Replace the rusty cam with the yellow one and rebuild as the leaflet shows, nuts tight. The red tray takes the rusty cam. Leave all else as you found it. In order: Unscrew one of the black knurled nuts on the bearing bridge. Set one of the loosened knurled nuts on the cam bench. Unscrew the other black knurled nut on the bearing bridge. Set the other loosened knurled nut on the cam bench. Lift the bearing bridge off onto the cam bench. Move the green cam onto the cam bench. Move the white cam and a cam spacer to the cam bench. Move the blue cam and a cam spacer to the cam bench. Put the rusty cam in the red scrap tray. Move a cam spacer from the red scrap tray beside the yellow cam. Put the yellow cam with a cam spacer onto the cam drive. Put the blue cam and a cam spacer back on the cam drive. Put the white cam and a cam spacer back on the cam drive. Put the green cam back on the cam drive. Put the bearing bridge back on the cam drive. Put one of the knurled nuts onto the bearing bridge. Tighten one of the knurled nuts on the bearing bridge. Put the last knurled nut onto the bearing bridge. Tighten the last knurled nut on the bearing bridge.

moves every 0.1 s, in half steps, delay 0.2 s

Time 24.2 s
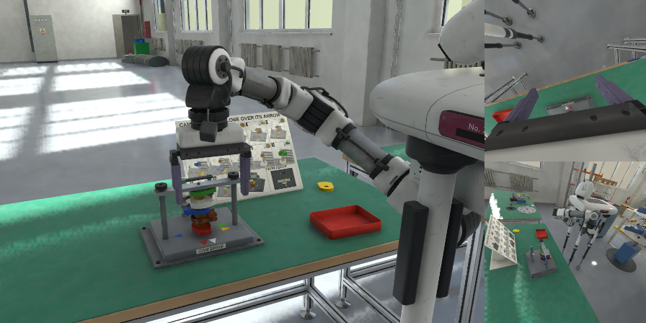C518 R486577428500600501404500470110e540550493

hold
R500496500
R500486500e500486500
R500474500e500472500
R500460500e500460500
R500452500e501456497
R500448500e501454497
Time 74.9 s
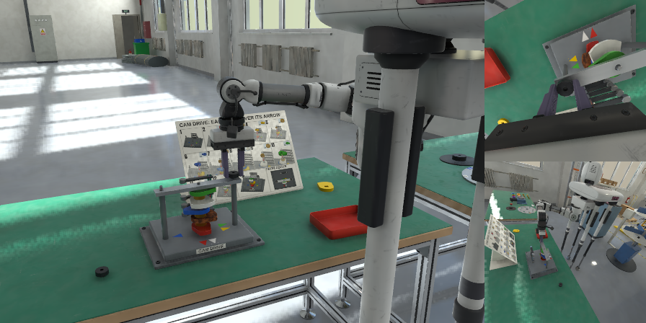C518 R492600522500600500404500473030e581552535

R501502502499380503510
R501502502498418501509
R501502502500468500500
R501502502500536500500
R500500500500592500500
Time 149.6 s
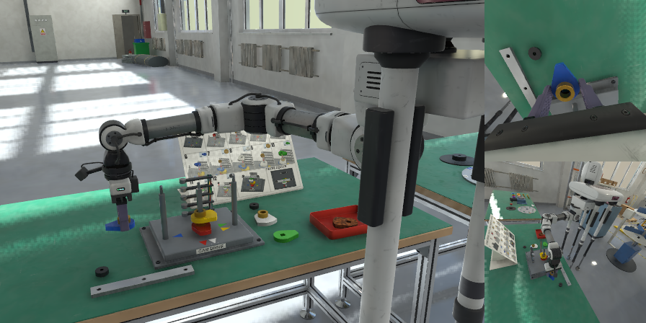C518 R423618492500600500464500593051e510556515

R562390525
R578402533
R593422542
R604442546499498498500
R614468550
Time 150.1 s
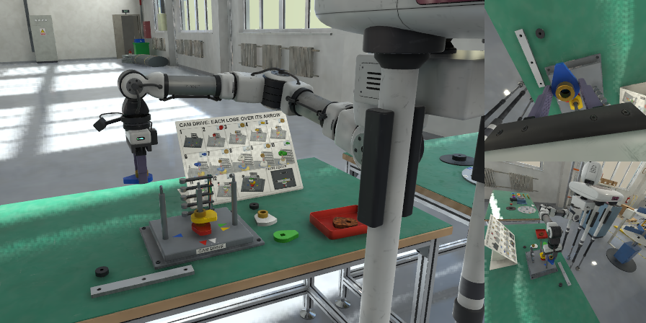C518 R438590499500600500463499593051e523542522

R616488549499498498500
R602520542500498500500
R579546535
R547558521
R522552510
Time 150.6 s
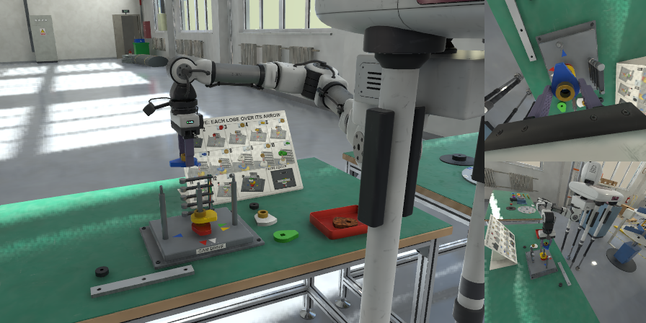C518 R465587510499600501462499592051e550538532

R505532502
hold
hold
hold
R500512500
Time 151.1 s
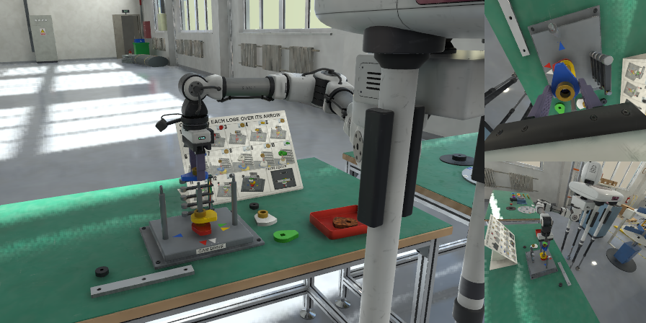C518 R469597512500600500462500592051e557544534

R498530501
R498540501
R500540500
R500544500
R500552500e502534504
R500562500
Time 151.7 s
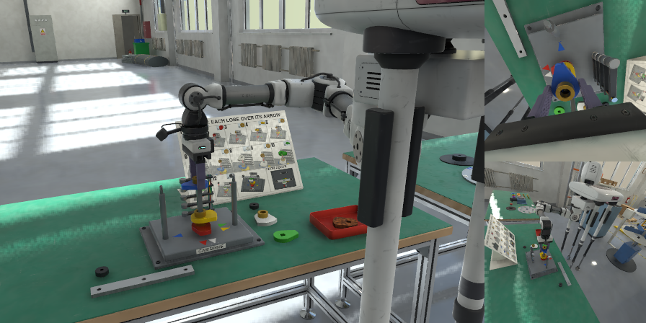C518 R469604512500600500461500592051e557547535

R502568499
R500552500
R500530500500500500518
R500512500
R500504500
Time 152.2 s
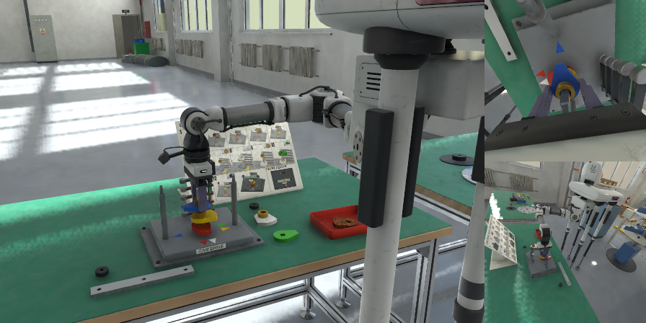C518 R469619512500600500461500592051e557556535

hold
hold
hold
hold
hold
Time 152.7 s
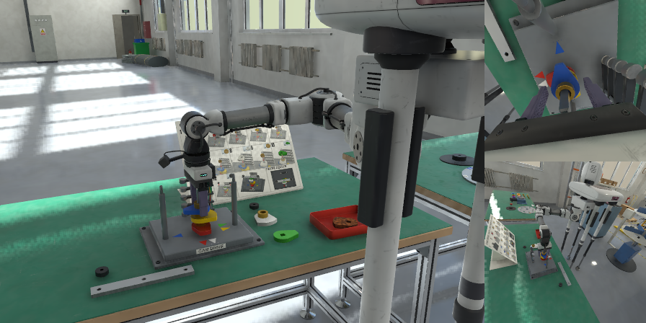C518 R469621512500600500461500592069e557556535

hold
R500472500
R500440500
R499402498
R502380499
R511376506
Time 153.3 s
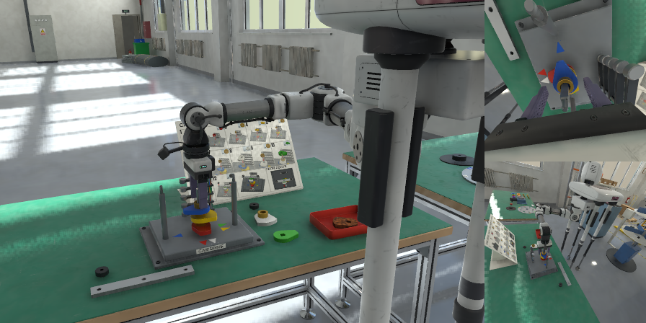C518 R469613512500600500461500592069e557553535

R528394518499500498521
R560432541
R590472560
R609510572500500500500e617524502
R611536573
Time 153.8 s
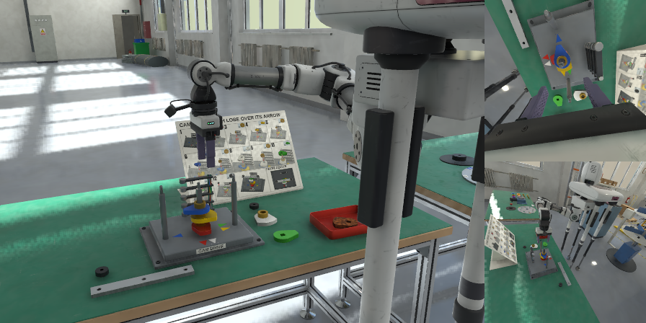C518 R477588518500600500462500592069e563540534

R605560569
R597576564
R584596555
R569612546
R548624533
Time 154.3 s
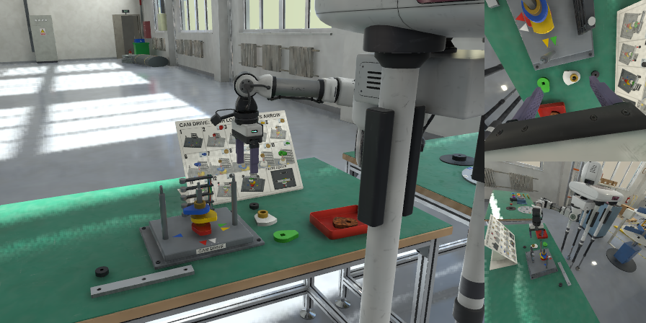C518 R504601536500600500461500592090e592549533

R531624521
R518604512
R509574505
R503538501
R500514500
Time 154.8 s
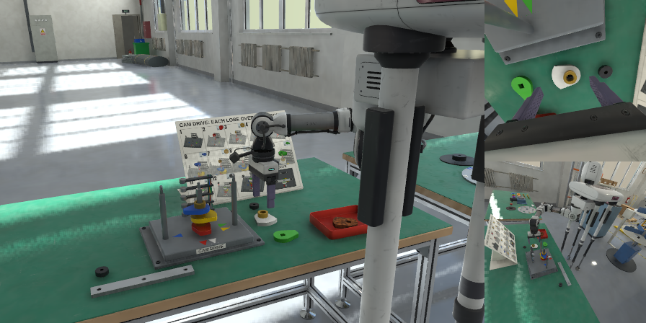C518 R513630542500600500461500592090e603563529

hold
hold
R500516500
R500532500e499522498
R498544501e501530497
R498544501
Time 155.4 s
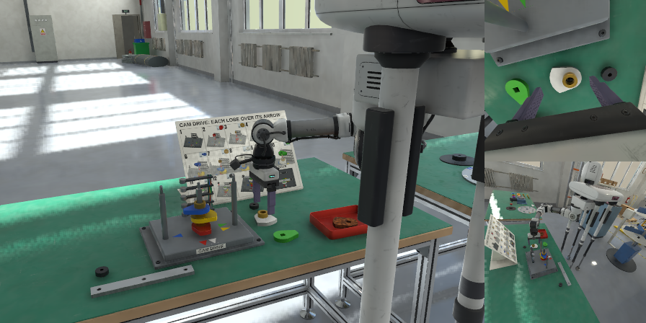C518 R513634542500600500461500592090e603566529

R501532502
R503518501500500500465
R500508500
R500504500
R500502500
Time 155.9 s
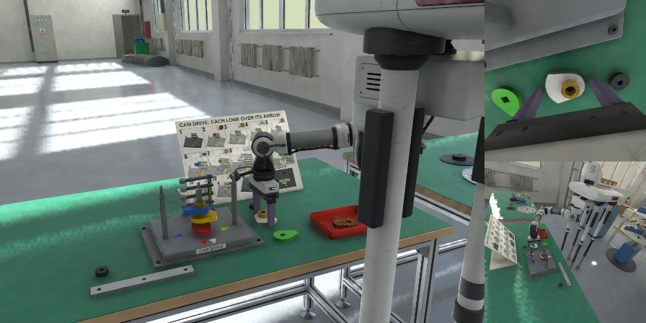C518 R513643542500600500461500592090e602572529

hold
hold
hold
hold
R500476500
R499448498
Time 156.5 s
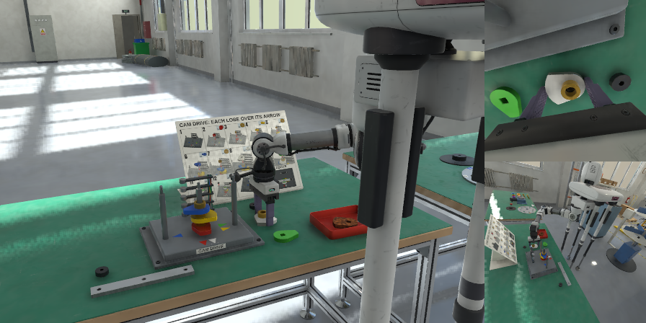C518 R513643542500600500461500592071e602572529

R497408499
R496382495
R488368492
R480370485e484440507
R468374477
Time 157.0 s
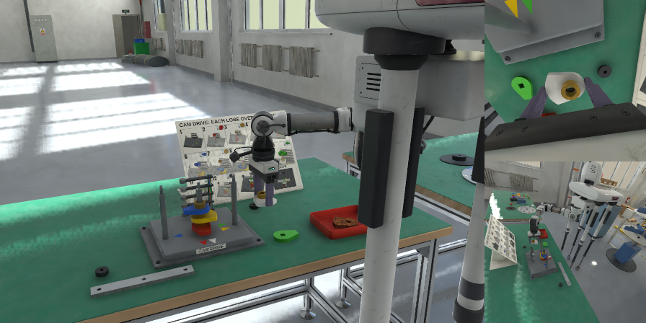C518 R513627542500600500461500592071e603563529

R456380469
R441392456
R428404447
R415426437
R404446431
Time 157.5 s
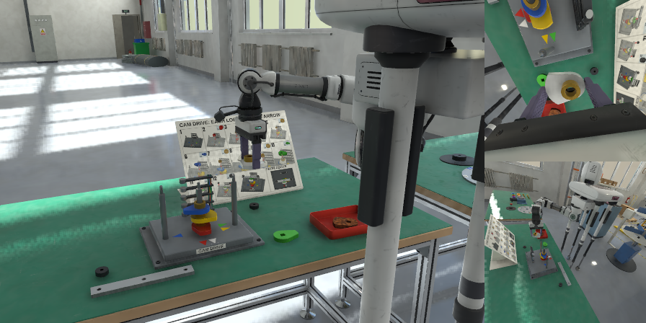C518 R504596535500600500462500592071e594548532

R397468426
R399488425
R412518434
R430544450
R458556470e455534503
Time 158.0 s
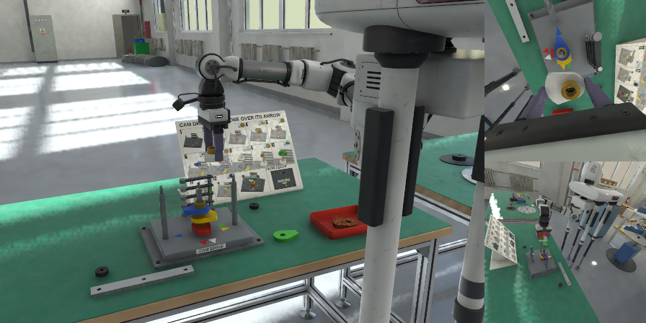C518 R478585516501600500461500592071e568538534

R481552487e485534505
R497532497
hold
hold
hold
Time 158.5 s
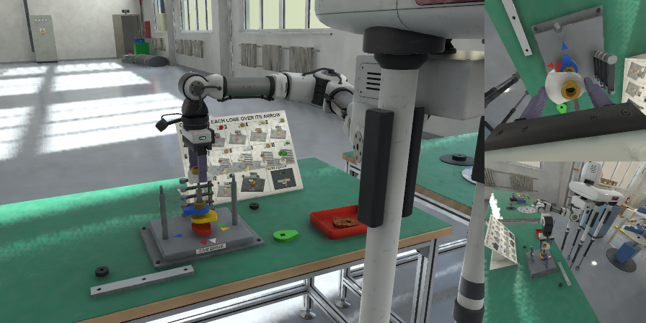C518 R470596510500600500461500592071e557544534

R501516502
R503534501
R502544499
R500542500
R500548500
R500552500
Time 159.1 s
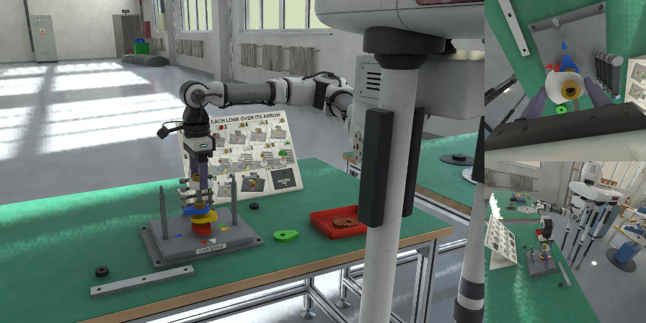C518 R470602510500600500461500592071e557546535

R500544500
R500530500500500500517
R500514500
hold
hold
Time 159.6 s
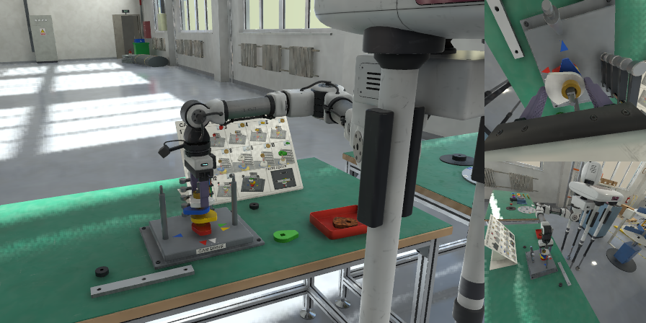C518 R470614510500600500461500592071e557552535

R500502500
hold
hold
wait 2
R500474500
R500444500
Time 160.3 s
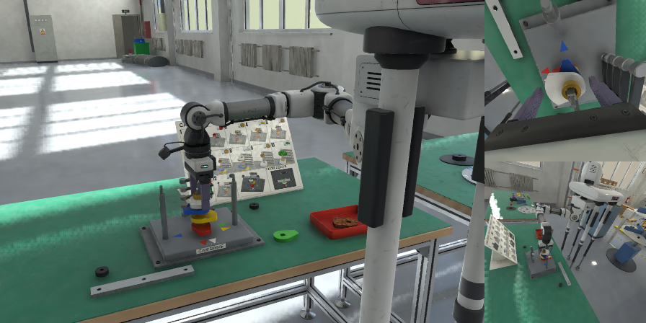C518 R470614510500600500461500592088e557552535

R500414500
R506402499
R531414501
R561438504500500500483
R597468507
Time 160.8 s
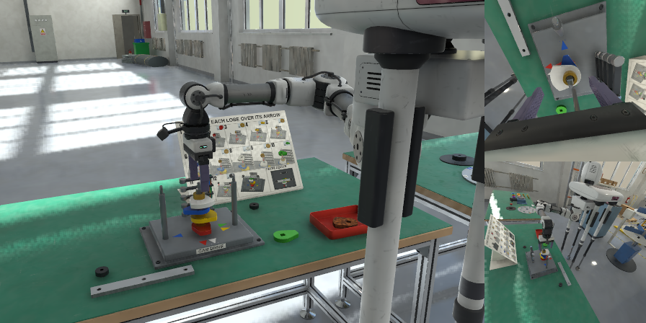C518 R470599510500600500461500592088e558544534

R622492509
R633514508e634524491
R632532507
R623556506
R611578508
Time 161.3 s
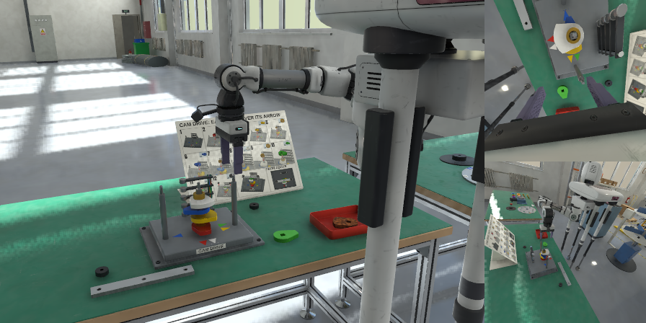C518 R495592512499600501461499592072e583542534

R590598506
R572612505
R549622502499500498500
R531622501
R515600500
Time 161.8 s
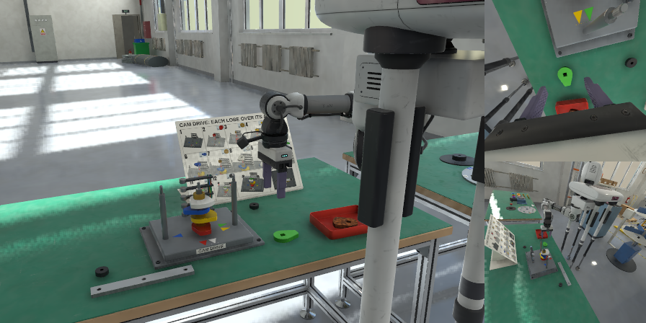C518 R521612514499600500461500592071e611556525

R507570501
R503536501e503524497
R500514500
hold
hold
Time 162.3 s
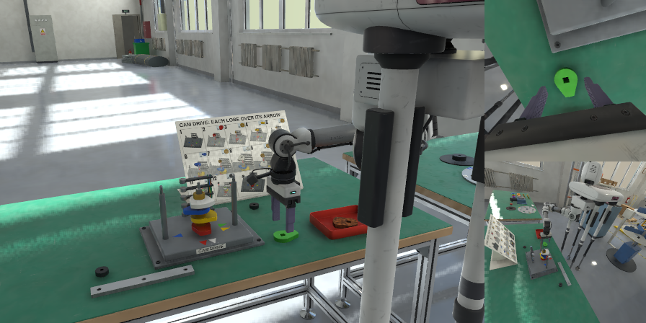C518 R525634514500600500461500592071e615566523

R501520502
R501540502
R498544501
R498532501500500500464
R500516500
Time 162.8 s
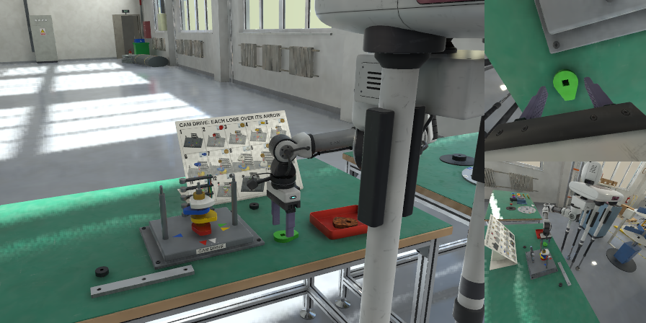C518 R525639514500600500461500592071e615569523

R500506500
hold
hold
hold
hold
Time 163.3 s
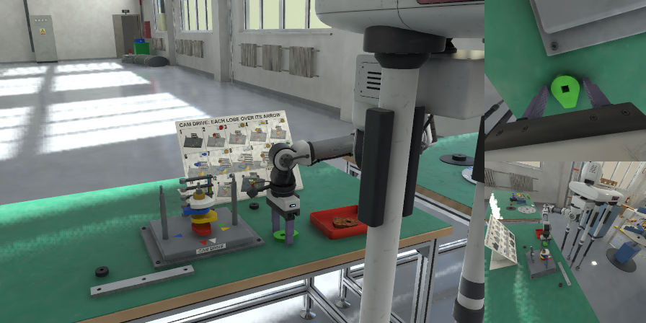C518 R525643514500600500461500592067e614571523

hold
hold
R500472500
R500440500
R494402501
R487378499e491446510
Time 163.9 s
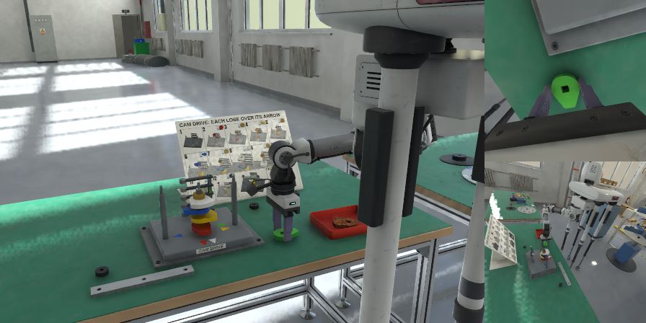C518 R525642514500600500461500592051e614570523

R471364500e471442519
R455366498
R436376498
R418390497
R396408498
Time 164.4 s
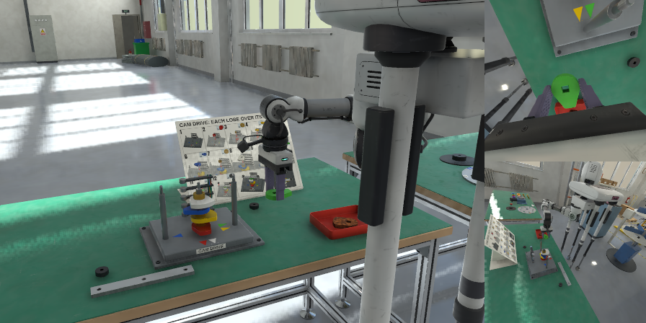C518 R518608514500600500462500592051e610556526

R382426496
R371448496
R365466497
R372492498
R385514499
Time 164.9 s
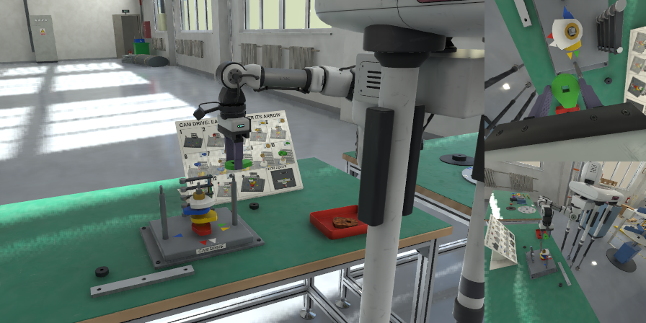C518 R490589513501600500461501592051e580542534

R423538499
R461546502
R490534502
hold
hold
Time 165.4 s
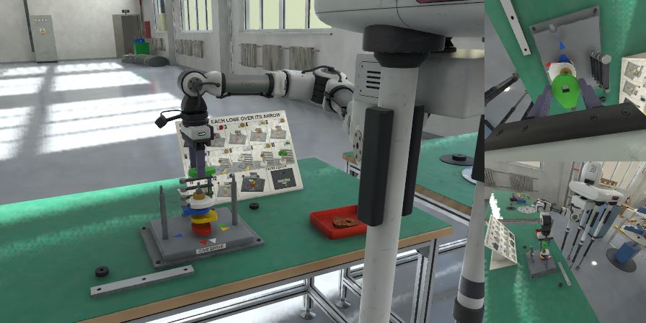C518 R469594512501600500461500592051e557542534

R500500500
hold
hold
hold
R500500500
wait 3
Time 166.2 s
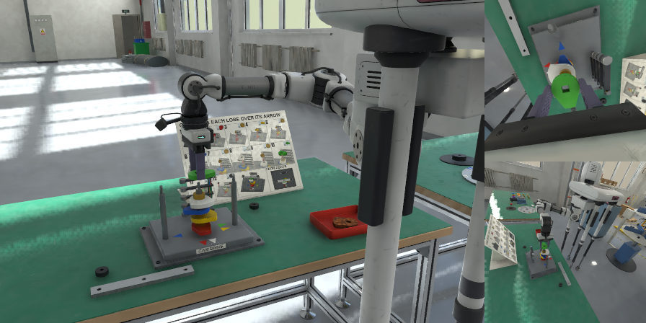C518 R469596513500600500462500592051e557543534

R502514499
R502532499
R500544500
R500542500
R500534500
R500524500500500500518
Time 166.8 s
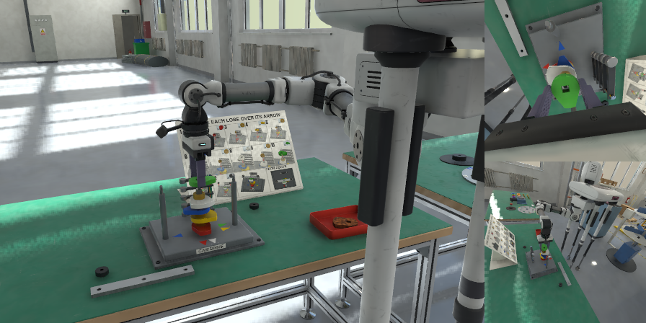C518 R469602513500600500461500592051e557546535

R500512500
R500506500
hold
hold
hold
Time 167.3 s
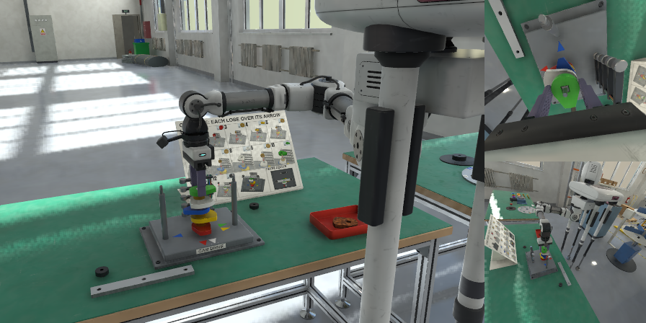C518 R469608512500600500461500592051e557549535

hold
hold
R500476500e504496500
R500450500
R498426495
R493420484
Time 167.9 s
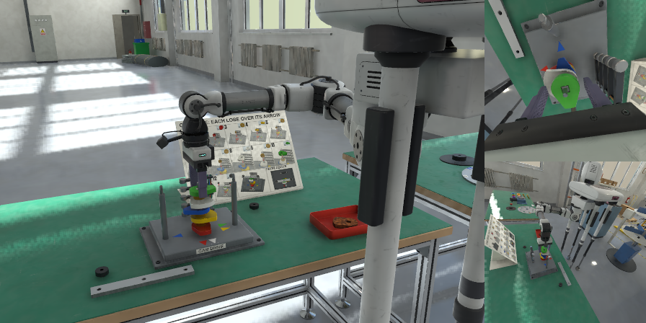C518 R469607512500600500461500592069e557549535

R476438456
R458466431500500500479
R444498409
R438518396
R439536394
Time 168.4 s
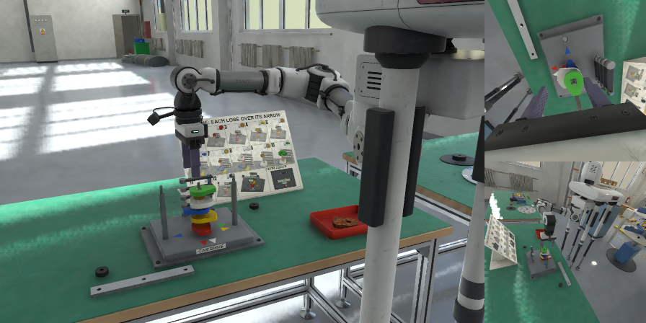C518 R465591505500600500461500592069e550540532

R441546397
R444562404
R447574412
R455590424e431552467
R463602438
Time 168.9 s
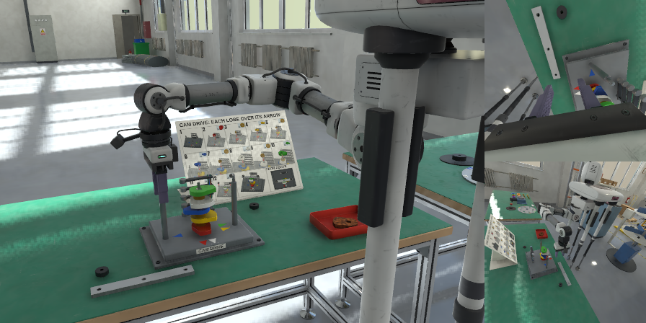C518 R449600478500600500461500592048e527543525

R474612457
R483612472
R492592486
R496564495
R499532498
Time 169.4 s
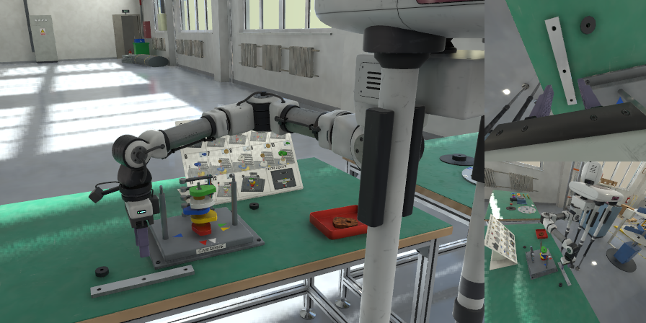C518 R441624464501600500461500592048e513556517

R500512500
hold
hold
hold
hold
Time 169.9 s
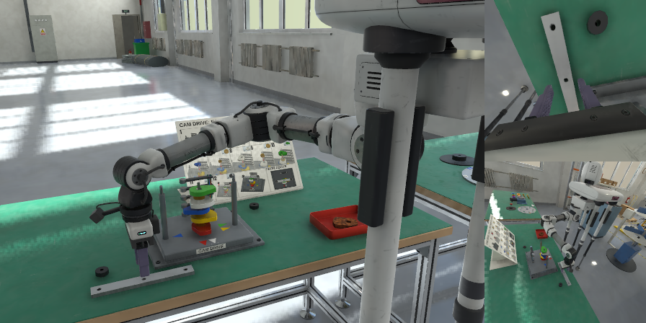C518 R441635463500600500461500592048e512561516

R500498500
hold
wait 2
R498522501
R498544501
R498548501
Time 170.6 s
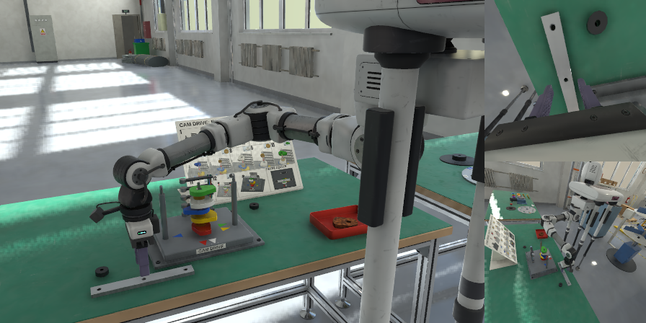C518 R441635463500600500461500592048e512561516

R498534501500500500467
R500516500
R500506500
hold
hold
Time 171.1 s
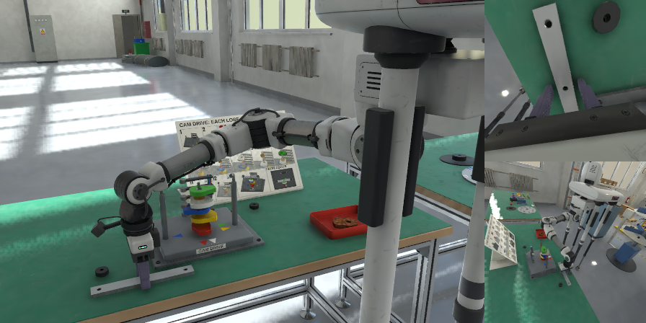C518 R440644463500600500461500592041e512565515

hold
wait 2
R500476500
R501446502
R507408510
R517388523
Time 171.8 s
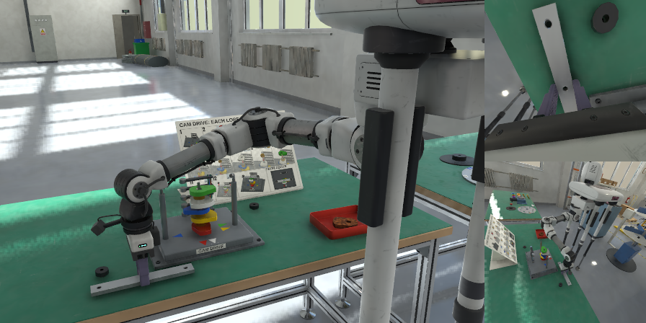C518 R440641463500600500461500592030e512565516

R525380541
R534386557
R543396573
R550406583
R556418591500498500500e584466535
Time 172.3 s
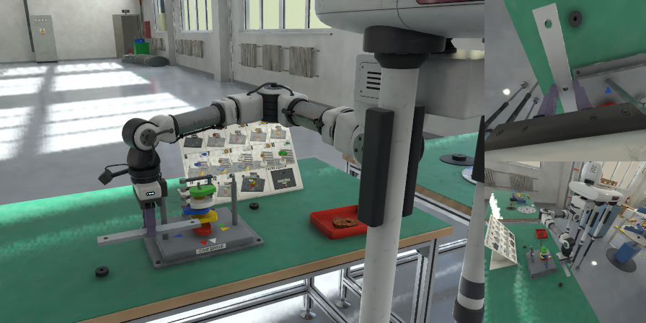C518 R445616471500600500461500592030e520550522

R558426597e589474533
R560436600
R561442602
R557462597
R548484584
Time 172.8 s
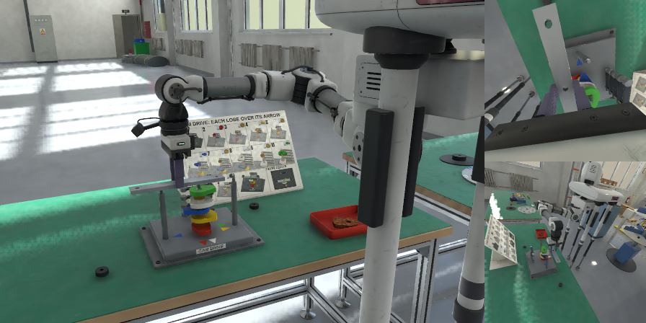C518 R460594497500600500461500592030e542541530

R533514555
R518532529
R507528510
hold
hold
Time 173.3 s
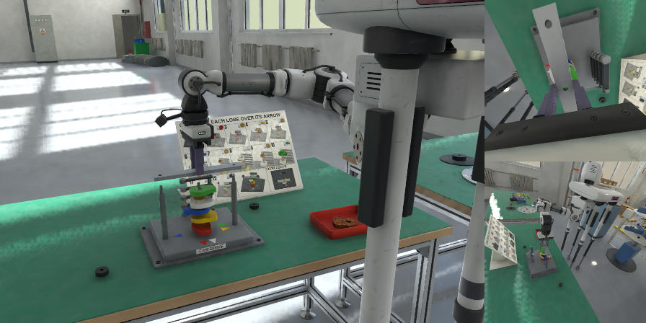C518 R469595512500600500461500592030e557542534

hold
R497508499
R497520499
R498526501
R500524500
R500522500
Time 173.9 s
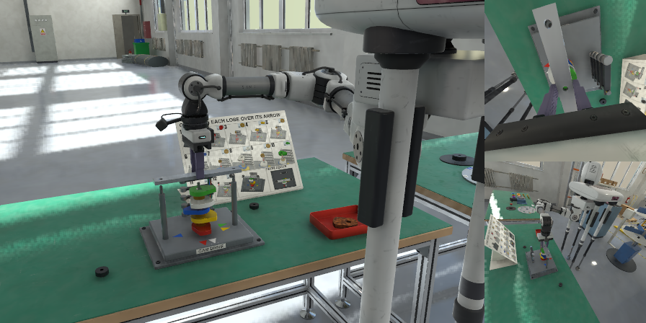C518 R469597513500600500461500592030e557543534

R500520500
R500518500
R500514500500500500516
R500508500
R500504500
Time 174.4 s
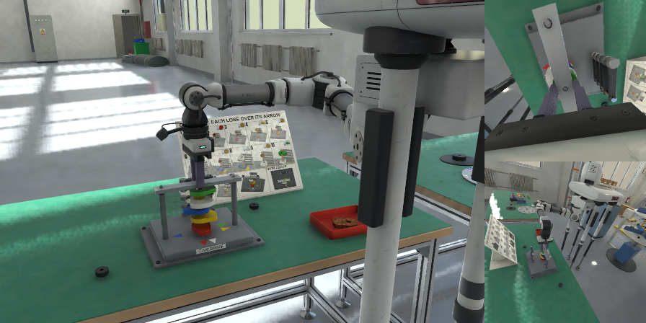C518 R469603513500600500461500592030e557546535

hold
hold
hold
hold
hold
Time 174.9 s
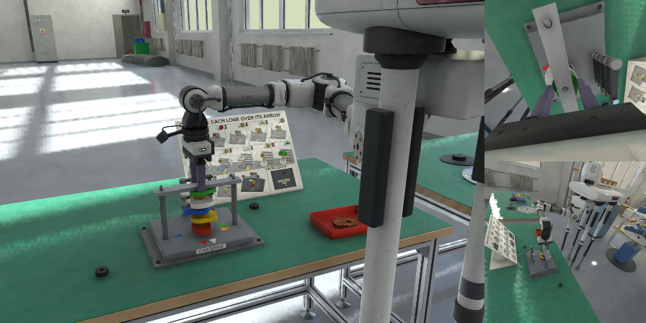C518 R469604513500600500461500592046e557547535

hold
R500476500
R501450502
R509430511500494500500
R520428524500486500500
R539450553500472500500
